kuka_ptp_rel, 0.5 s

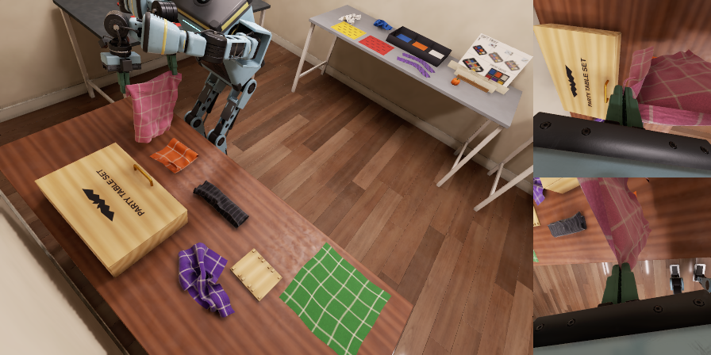R joints 131 -11 -76 74 91 -82 85, 455 210 324, 17 37 -91, 7 -93 -36, 2. L joints 137 19 -95 55 90 -98 -64, 668 216 329, 19 17 -97, -98 14 -17, 2. Torso joints 400. Base. Camera 1087 1081 1005, -57 -30 -76, -64 75 19

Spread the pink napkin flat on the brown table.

R: PTP_REL {A1 -0.19, A2 0.03, A3 0.30, A4 -0.36, A5 0.41, A6 -0.17, A7 -0.63}
R: GRIP(0.6)
L: PTP_REL {A1 -2.99, A2 6.40, A3 6.17, A4 1.73, A5 7.35, A6 4.95, A7 -1.33}
L: GRIP(0.0)
